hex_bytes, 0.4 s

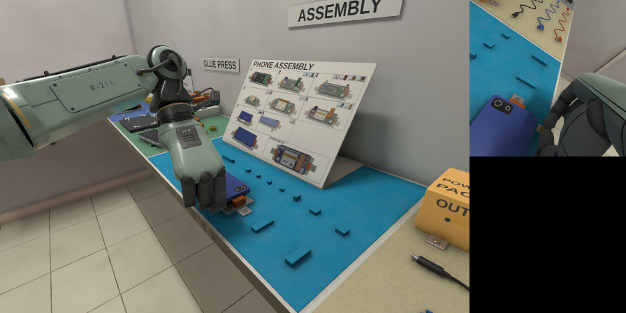R -65 277 373, -3 100 6, 47 7 -88, 0, tips 23 44 130, 25 67 131, 8 54 76, -13 52 67. Camera 301, -2 43 90, 100 4 0

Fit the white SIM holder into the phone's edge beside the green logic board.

80680780D8948577DDFFF800800800800800800800800800800800800
